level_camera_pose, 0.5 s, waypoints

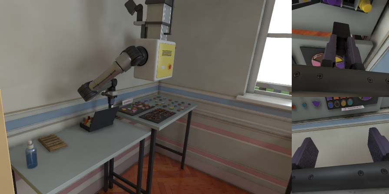R -10 56 1771, 0 100 0, -52 0 -86, 94. L -260 466 1473, 0 100 0, -78 0 63, 17. Base. Camera 1476, 2 26 97, 100 -7 0
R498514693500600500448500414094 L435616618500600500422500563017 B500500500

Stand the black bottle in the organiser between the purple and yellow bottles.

R498514693500600500448500415094 L425626613500600500422500563000
